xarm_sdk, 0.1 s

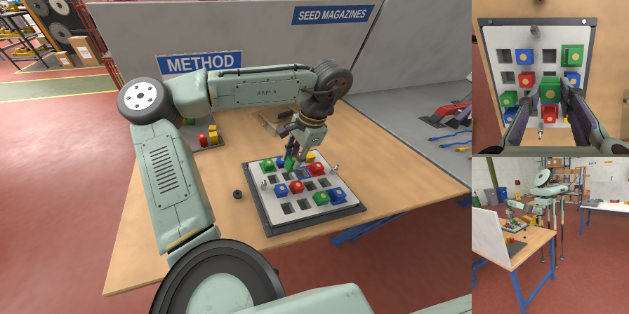R 523 -270 118, 0 1 -100, 100 2 0, 33. Base. Camera 233 -17 497, 66 -14 -74, -21 -98 0
arm.set_servo_cartesian([523.4, -270.2, 118.1, 179.8, -0.6, 91.2])
arm.set_gripper_position(236)
base.move(0.0, 0.0, 0.0)

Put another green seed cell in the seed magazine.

arm.set_servo_cartesian([521.9, -272.4, 118.3, 180.0, -0.1, 91.4])
arm.set_gripper_position(195)
base.move(0.0, 0.1, 0.0)
